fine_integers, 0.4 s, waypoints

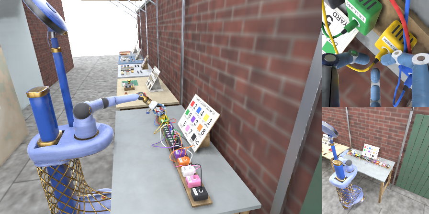R 652 319 921, 74 -29 -60, 11 94 -32, 24, tips 0 -20 132, 17 10 131, -18 10 132. Base. Camera 344 -1199 1618, 17 91 -38, 98 -19 -2
65217,31888,92053,-425,22542,-4277,2415,0,-2040,13222,1667,979,13081,-1765,1042,13233,0,0,0

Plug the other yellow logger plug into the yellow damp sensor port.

65135,31989,92019,-431,22531,-4295,2873,0,-2062,13225,2376,1318,13334,-1793,1071,13230,-7,19,3
